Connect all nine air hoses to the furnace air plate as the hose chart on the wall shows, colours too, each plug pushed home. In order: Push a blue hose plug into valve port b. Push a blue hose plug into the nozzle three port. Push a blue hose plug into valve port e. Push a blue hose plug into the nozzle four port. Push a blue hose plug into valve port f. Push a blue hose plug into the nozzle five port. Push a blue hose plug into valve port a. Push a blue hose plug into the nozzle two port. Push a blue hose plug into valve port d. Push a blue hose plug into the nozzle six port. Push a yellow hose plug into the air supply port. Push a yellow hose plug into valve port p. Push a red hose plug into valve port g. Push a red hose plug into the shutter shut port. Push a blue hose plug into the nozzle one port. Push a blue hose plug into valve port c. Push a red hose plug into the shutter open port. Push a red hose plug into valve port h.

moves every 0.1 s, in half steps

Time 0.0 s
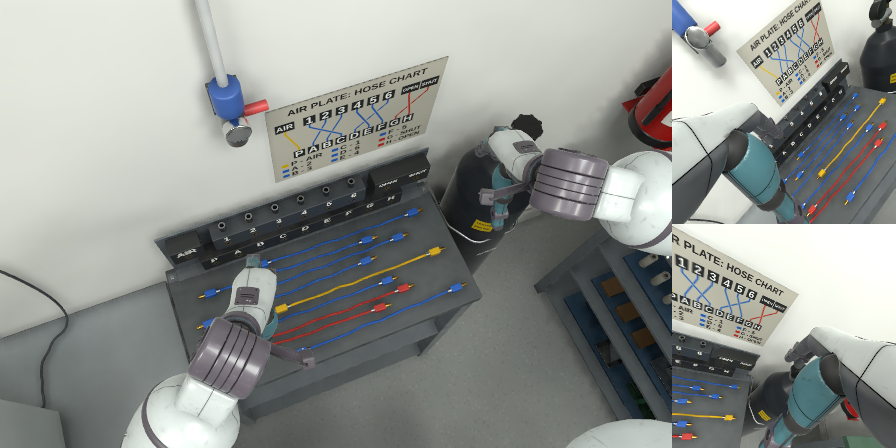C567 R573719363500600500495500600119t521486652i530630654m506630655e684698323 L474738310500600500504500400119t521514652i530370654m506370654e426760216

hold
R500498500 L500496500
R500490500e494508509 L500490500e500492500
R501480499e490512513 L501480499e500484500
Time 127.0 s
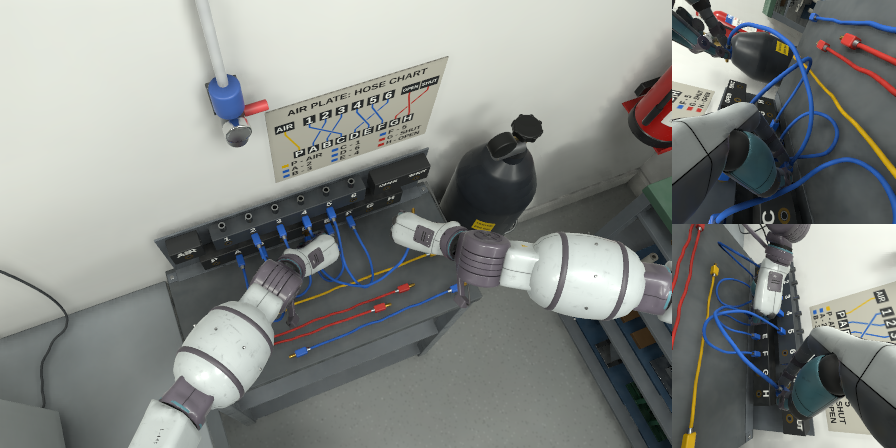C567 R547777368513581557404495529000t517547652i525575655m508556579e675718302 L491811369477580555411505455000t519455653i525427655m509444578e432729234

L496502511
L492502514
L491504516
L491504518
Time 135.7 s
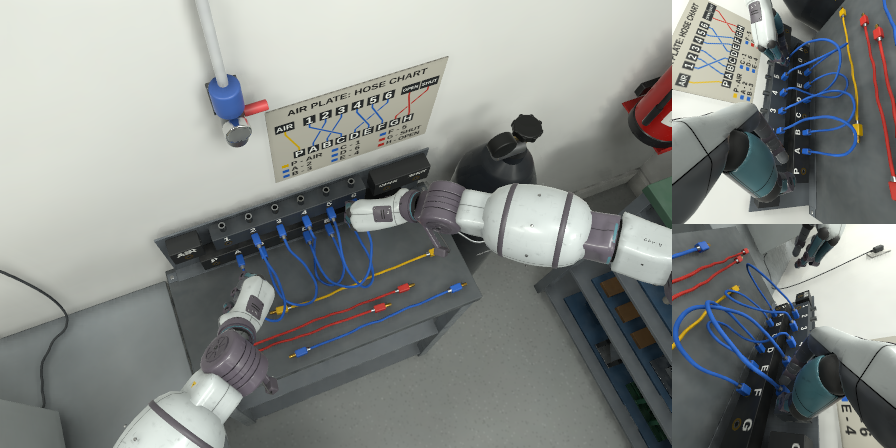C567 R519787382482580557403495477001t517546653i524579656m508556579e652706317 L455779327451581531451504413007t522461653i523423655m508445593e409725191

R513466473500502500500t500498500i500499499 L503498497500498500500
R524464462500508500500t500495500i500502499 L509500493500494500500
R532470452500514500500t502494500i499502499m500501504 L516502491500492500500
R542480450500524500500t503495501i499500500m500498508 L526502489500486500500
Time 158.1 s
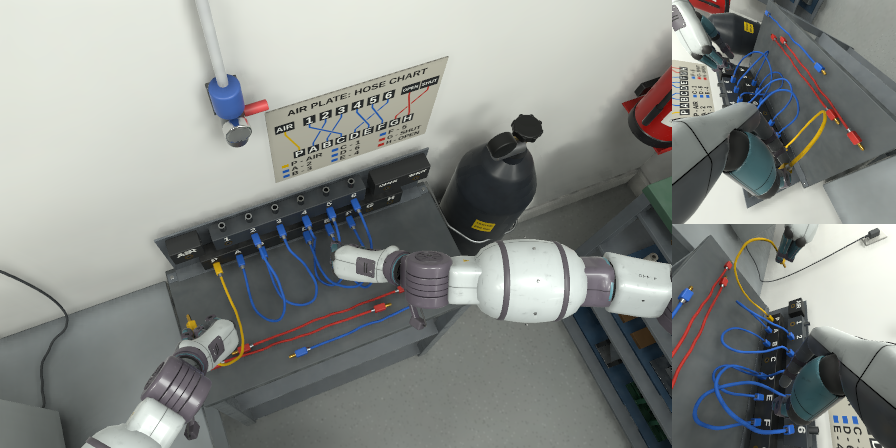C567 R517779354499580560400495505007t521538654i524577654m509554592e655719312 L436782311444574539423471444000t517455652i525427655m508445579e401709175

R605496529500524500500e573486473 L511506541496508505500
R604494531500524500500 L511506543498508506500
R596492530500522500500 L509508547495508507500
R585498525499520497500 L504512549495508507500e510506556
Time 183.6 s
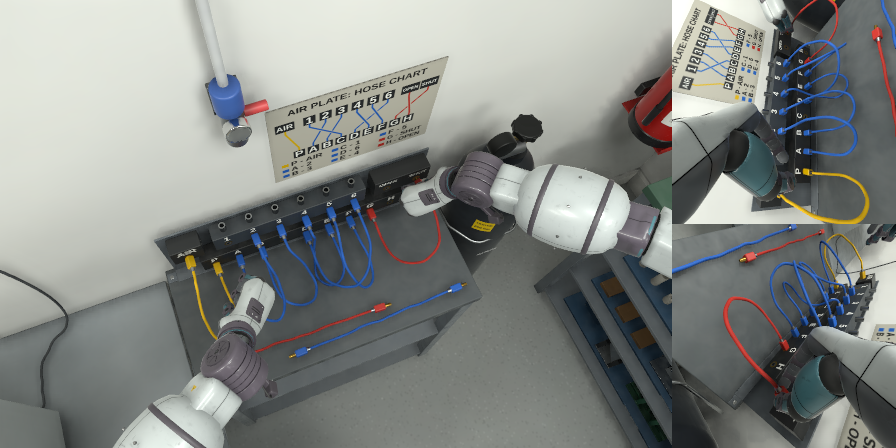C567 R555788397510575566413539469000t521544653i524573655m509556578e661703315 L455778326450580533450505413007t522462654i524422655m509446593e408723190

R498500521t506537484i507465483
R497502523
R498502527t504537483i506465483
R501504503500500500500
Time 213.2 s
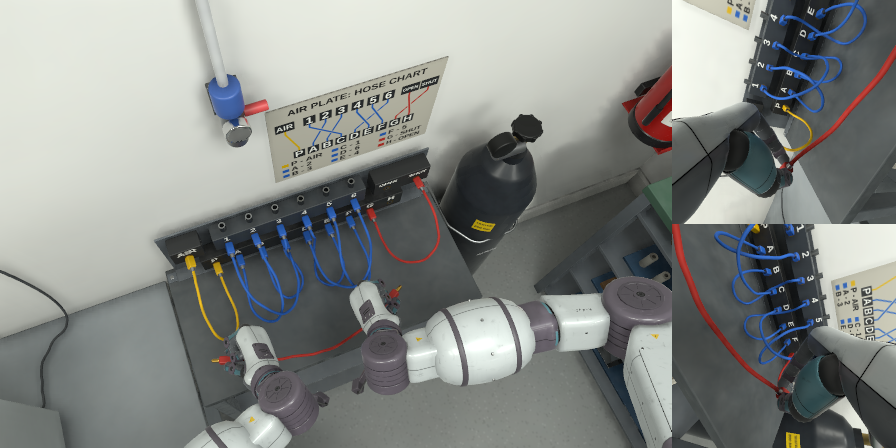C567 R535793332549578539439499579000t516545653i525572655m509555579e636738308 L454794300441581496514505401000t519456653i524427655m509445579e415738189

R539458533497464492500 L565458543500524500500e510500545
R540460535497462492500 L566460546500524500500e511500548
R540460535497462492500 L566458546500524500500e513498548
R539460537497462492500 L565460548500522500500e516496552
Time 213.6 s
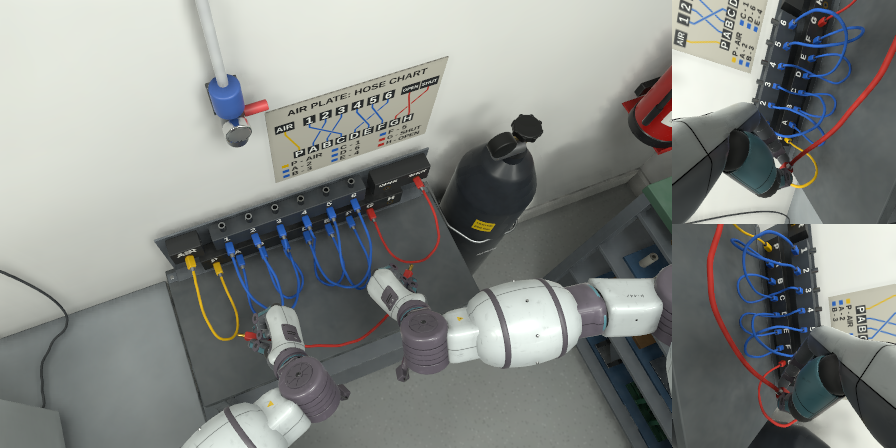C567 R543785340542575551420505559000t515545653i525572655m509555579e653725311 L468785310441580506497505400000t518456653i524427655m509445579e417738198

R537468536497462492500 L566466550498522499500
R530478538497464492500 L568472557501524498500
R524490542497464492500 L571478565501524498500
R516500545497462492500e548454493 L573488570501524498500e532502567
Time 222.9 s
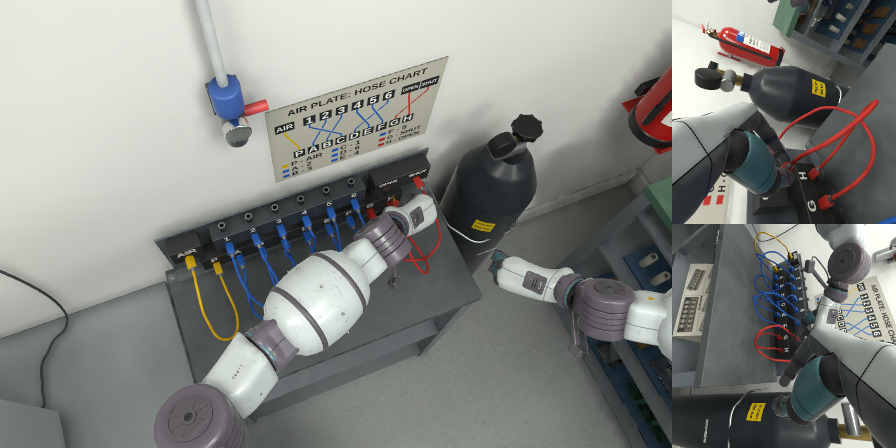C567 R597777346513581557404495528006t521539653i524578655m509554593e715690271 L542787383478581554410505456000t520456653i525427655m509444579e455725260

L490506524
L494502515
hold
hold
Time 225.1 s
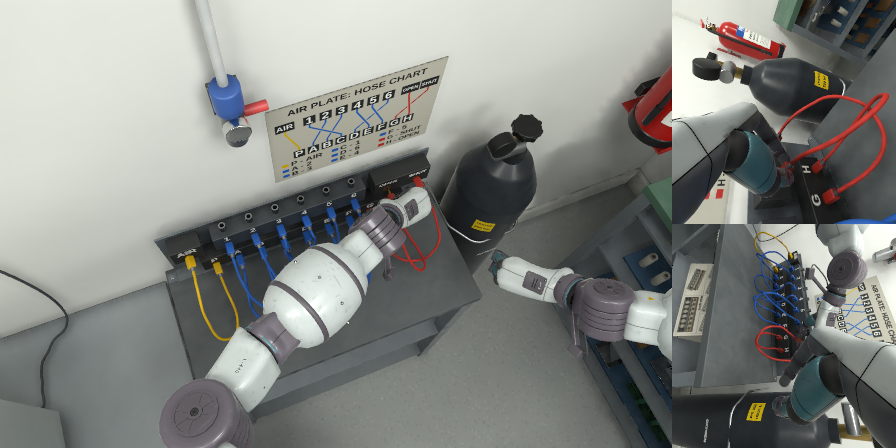C567 R598777346513581557404495528006t521539653i524578655m509554593e715690271 L539788387477580555411505456000t520456653i525427655m509444579e457724262

L497500507e500492504
L496500509e502492505
L496500511e502494505
L494500510501498498500e503496503
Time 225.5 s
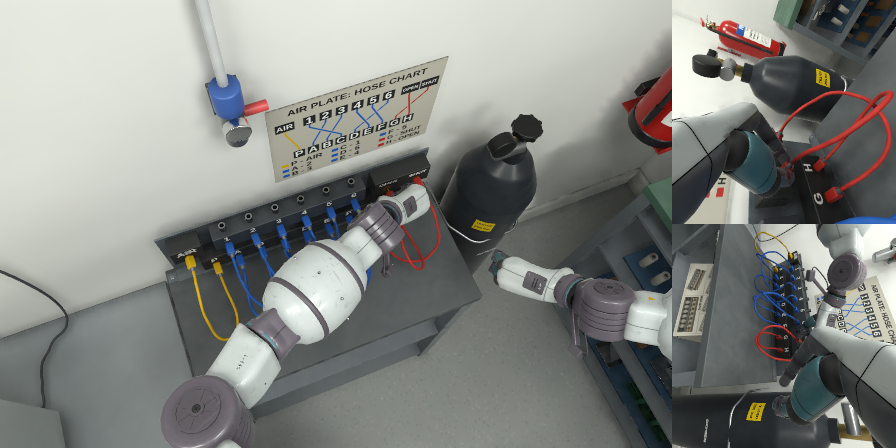C567 R598777346513581557404495528006t521539653i524578655m509554593e715690271 L539788389477581555411505456000t521456653i525427655m509444579e458722263

L493502512e503498503
R499500502 L492500514e505498504
L490504515
L490502515
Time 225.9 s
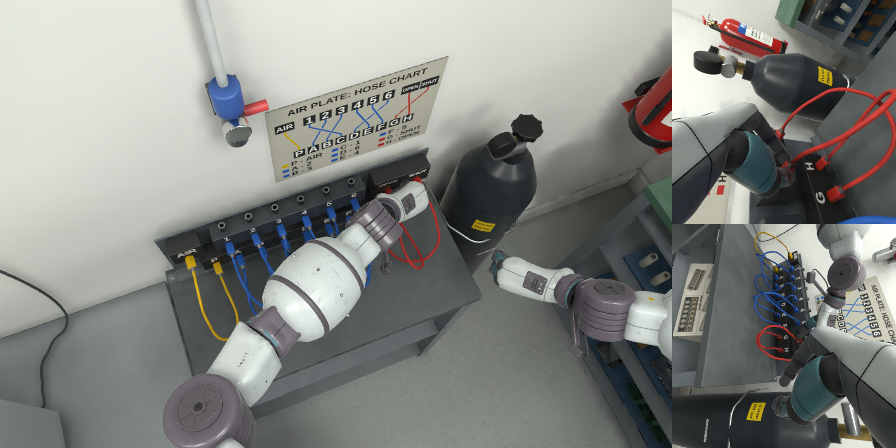C567 R598777346513581558404495528006t521539653i524578655m509554593e715690271 L538788391478581555411506455000t521456653i525427655m509444579e458722263

L489502517499498502500
L486504518
L485504522502498501500
L482506523502496501500t504462482
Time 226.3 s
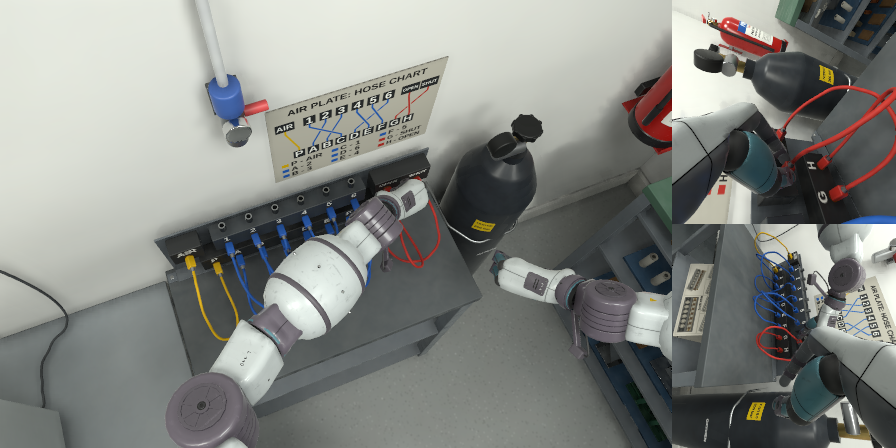C567 R598777346513581558404495528006t521539653i524578655m509554593e715690271 L538788392477581555411506455000t523456653i526427655m509444579e459721264

L500504500498500499500
hold
hold
hold
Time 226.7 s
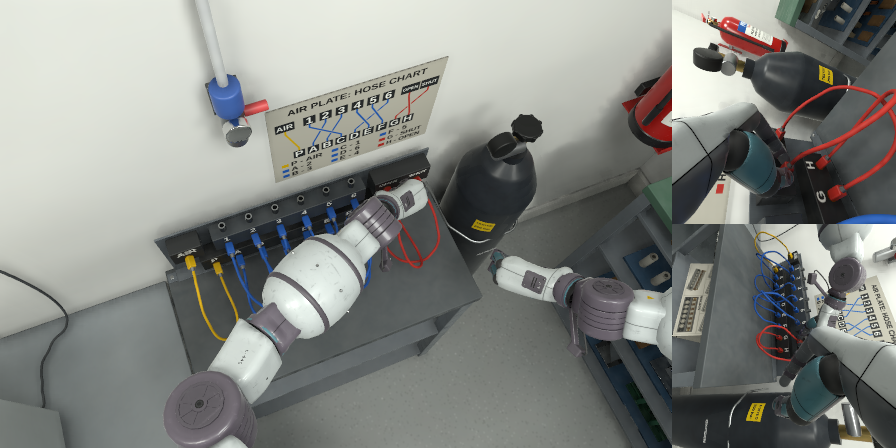C567 R597777346513581557404495528006t521539653i524578655m509554593e715690271 L538788392478581554411505455000t520455653i525427655m509444579e459721264

L499500502
hold
Rt500498500i499502499 Lt505474491i504526490
Rt501494500i499505499 Lt501494498i501506498
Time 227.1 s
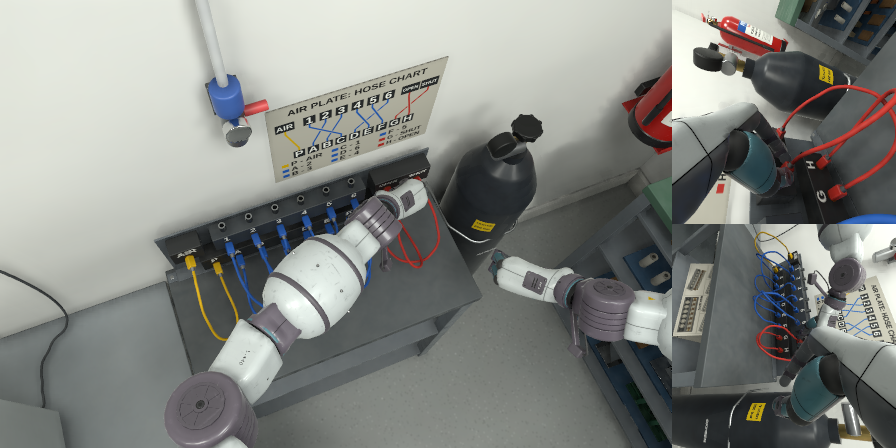C567 R597777346513581557404495528007t521538653i524578655m509554593e715690271 L538788392477581554411505455000t521455653i530427656m509444579e459721264

Rt501491500i499508500 L503498499t500501500i499500500
Rt500489500i498510500 L505494493t498501500i495499500
Rt500491500i499509500 L504482489t500501500
R500498500 L506468479i499500499
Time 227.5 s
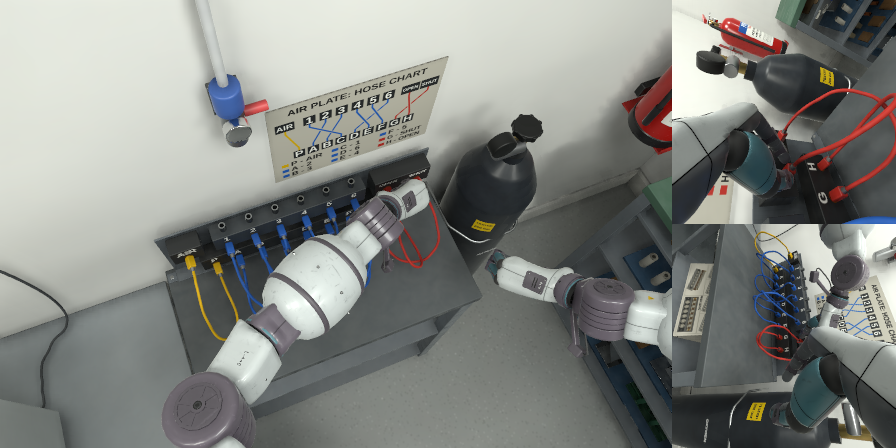C567 R598777346513581557404495528024t521527653i522589655m509554593e715690271 L539786390477581554411505455003t520458653i526425656m509444579e458721264

R496496499 L501462466502498501500t500503500i498497499
R491494496 L488462450500494500500t501507500i498493499m500501505
R485492494500502500500 L473464438500492500500t501510500i498491500m500500507
R481490493 L455468428500488500500t501511500i498490500m500500507
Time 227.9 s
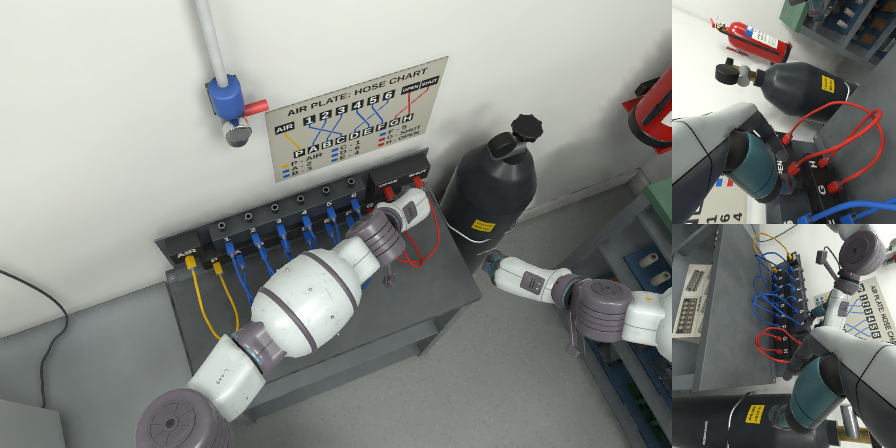C567 R596776345513581557404495529027t521525653i522591655m509554593e715690272 L535777379475581554413506451014t520465653i524417655m509445584e450721258

R478488491500502500500 L441478420499484502500t501511500i498489500m499500507e433508441
R474486490500502500500 L432484417497482501500t501508500i499493500m499501506e432508434
R472484489500504500500 L428484417500482500500m500500503e431508429
R472486489 L427490415500482500500m500500503e435508425
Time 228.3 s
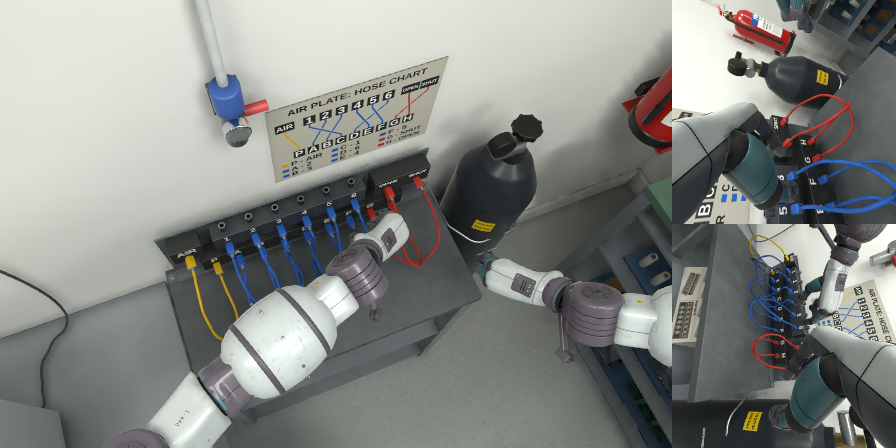C567 R590773343514581557405495531027t521525653i522591655m509554593e712692275 L521774362469580550420506441027t521474653i522409655m509445590e436723244

R474486490500504500500 L425488414499482502500
R474482490 L426484416497480501500
R473488487501502498500 L427488415498480499500m500500502
R474486490501504498500 L427488415500482500500
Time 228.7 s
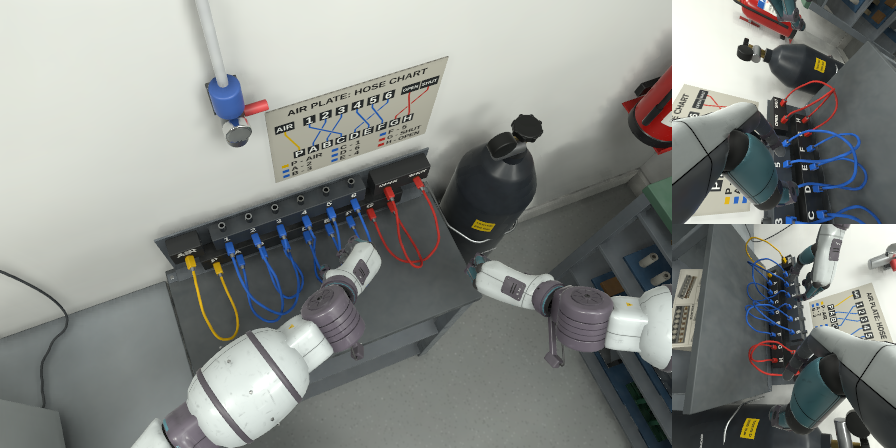C567 R585770341516581557406496532027t521525653i522591655m509554593e710694278 L505771344463581546428506431027t521475653i522409655m508445593e423724227

R472486489 L427488415499482502500e448488421
R472484489500502500500 L426488416497480501500
R474486490500502500500 L426488416497480501500
R473484491500504500500 L426488416499482502500
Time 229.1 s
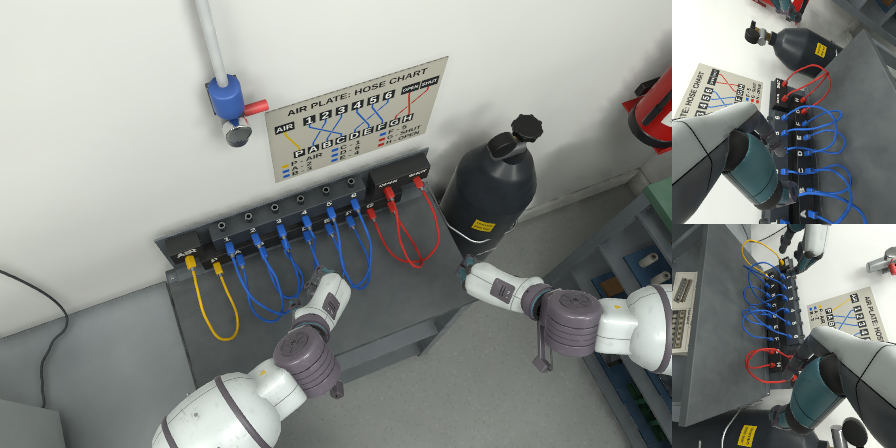C567 R579767339517581556406495534027t521525653i522591655m509554593e706696282 L490767326457581540438506422027t521475653i522409655m509445593e413722210

R474486490500504500500 L427488415499482502500
R472486489 L425488414497480501500e463468410
R472486489500502500500 L427486415497480501500e465462410
R474484490500504500500 L426486416499480502500e468462408
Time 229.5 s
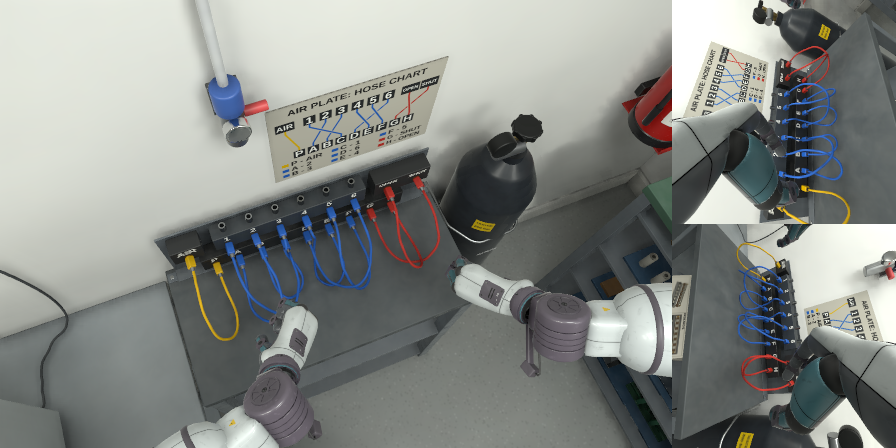C567 R574764336518581556407495536027t521525653i522591655m509554593e702698286 L474764308451580534449505414027t521475653i522409655m509445593e405716190

R474488490500504500500 L429490420498482499500
R478486491 L436488429500484500500
R481488493 L447488440499486502500
R487494495500502500500 L463494457497490501500
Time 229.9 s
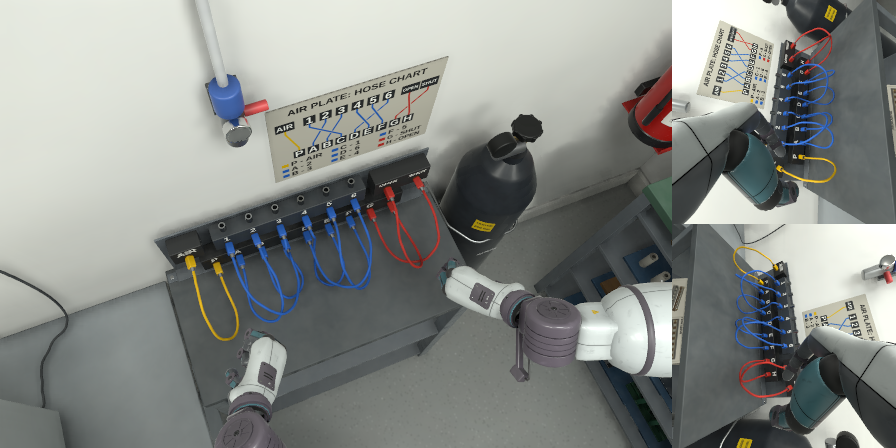C567 R569761334519581556408495538027t521525653i522591655m509554593e698700290 L462762293448580529458505409027t521475653i522409655m509445593e401709172

R493496497 L477496476497494501500
L490500492
L496500499
hold
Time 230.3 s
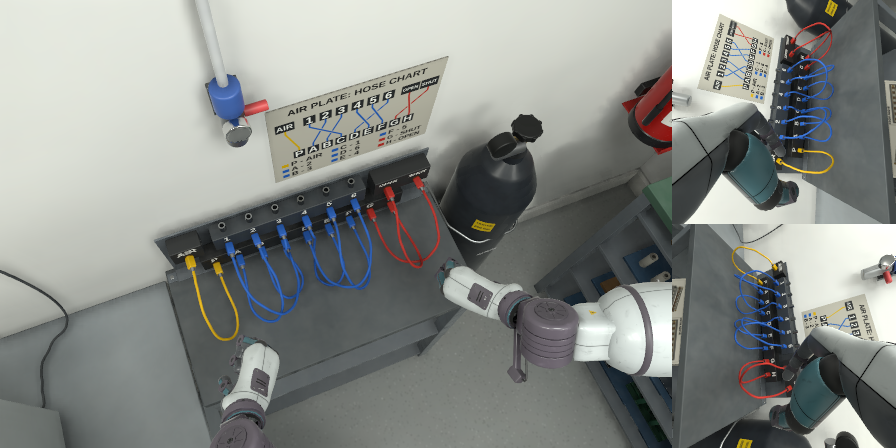C567 R569761334519581556408495539027t521525653i522591655m509554593e697701291 L459762291447581527460504408027t521475653i522409655m509445593e400707168

hold
hold
hold
hold
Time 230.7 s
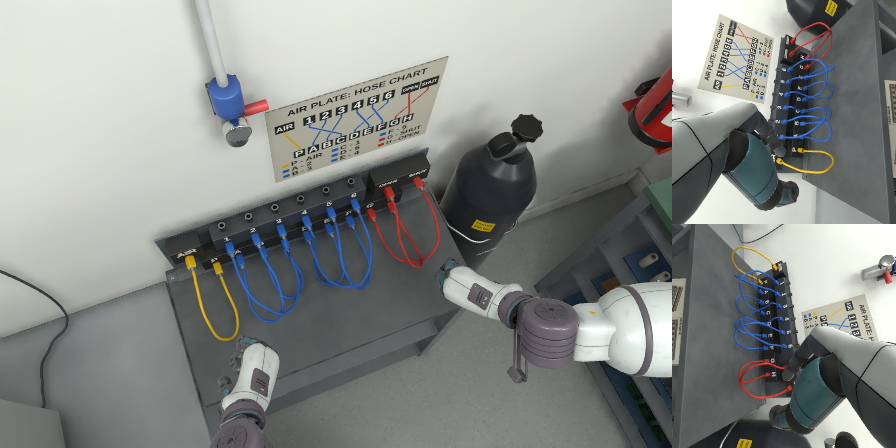C567 R569761334519581556408495538027t521525653i522591655m509554593e697701291 L459762291447581527460504408027t521475653i522409655m509445593e400707168

hold
hold
hold
hold
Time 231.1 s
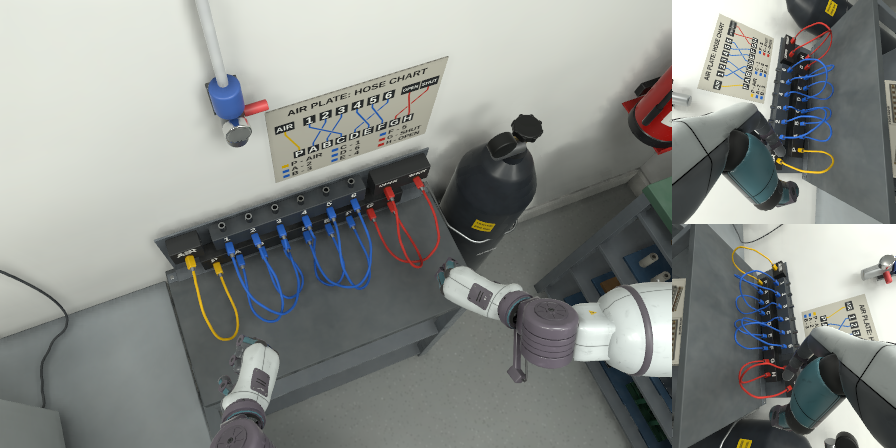C567 R569761334519581556408495538027t521525653i522591655m509554593e697701291 L459762291447581527460504408027t521475653i522409655m509445593e400707168

done
